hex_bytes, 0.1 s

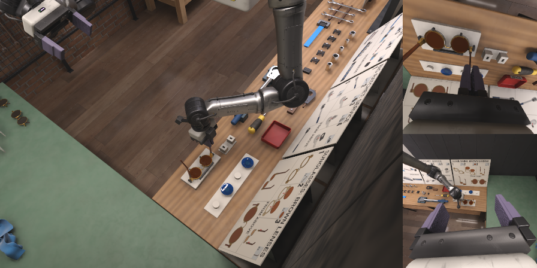R -368 440 587, 76 51 -41, -44 -7 -90, 94. L -79 941 572, 13 99 -11, 62 0 78, 3. Camera 1070, -9 84 54, 99 11 0

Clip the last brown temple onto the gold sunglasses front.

8008008018008008000007FF8027F8800800800FEB
